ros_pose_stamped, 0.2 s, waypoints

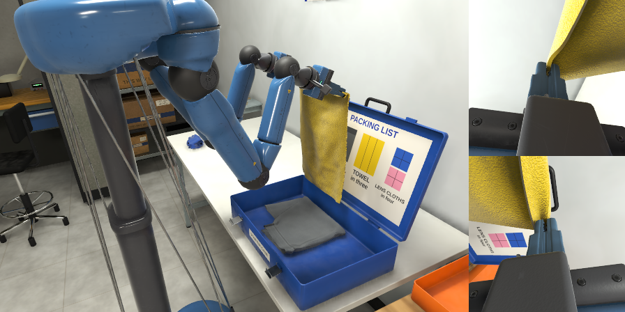R 592 -113 561, 90 0 -44, 44 0 90, 3. L 592 112 585, 92 0 -40, -40 0 -92, 4. Base. Camera -133 -923 850, 35 83 -43, 91 -42 -7
right_pose: {position: {x: 0.5924, y: -0.1131, z: 0.5614}, orientation: {x: 0.599, y: 0.600, z: 0.374, w: 0.375}}
right_gripper: {position: 0.0028}
left_pose: {position: {x: 0.5921, y: 0.1121, z: 0.5846}, orientation: {x: -0.592, y: 0.591, z: -0.387, w: 0.389}}
left_gripper: {position: 0.0042}
base: {forward: 0.0000, left: 0.0000, turn_left: 0.000}

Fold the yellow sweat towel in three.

right_pose: {position: {x: 0.5887, y: -0.1204, z: 0.5569}, orientation: {x: 0.602, y: 0.603, z: 0.370, w: 0.371}}
right_gripper: {position: 0.0000}
left_pose: {position: {x: 0.5899, y: 0.1049, z: 0.5806}, orientation: {x: -0.594, y: 0.593, z: -0.383, w: 0.385}}
left_gripper: {position: 0.0045}
base: {forward: 0.0002, left: -0.0002, turn_left: 0.000}
